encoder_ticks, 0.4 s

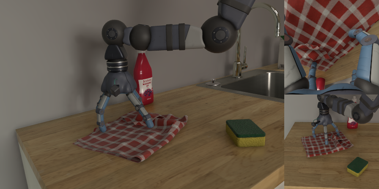R joints 45 19 83 -2 -101 37, 293 -292 20, 1 -2 -100, 17 -99 2, 150, tips 0 -116 126, 66 0 146, 0 114 129, -86 0 146. Torso joints 544. Base. Camera 619 301 276, -55 -80 -26, -81 58 -7
2560,2260,2993,2030,903,2470,150,0,-116,126,66,0,146,0,114,129,-86,0,146,544,0,0,2048

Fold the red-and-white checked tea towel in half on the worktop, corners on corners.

2561,2258,2986,2030,912,2469,150,0,-116,126,66,0,146,0,115,128,-86,0,146,544,0,0,2048
